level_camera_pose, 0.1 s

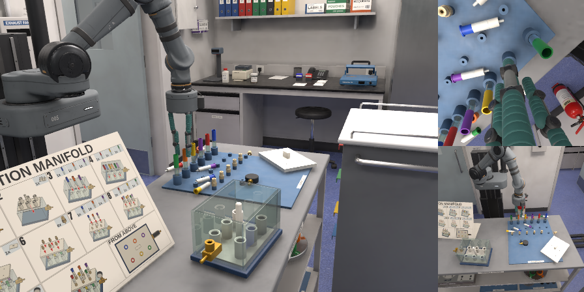R -123 407 1189, 0 100 0, -48 0 -88, 32. Base. Camera 509, -1 31 95, 100 3 0
R469602547500600500452500412032 B500500500

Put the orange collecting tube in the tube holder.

hold
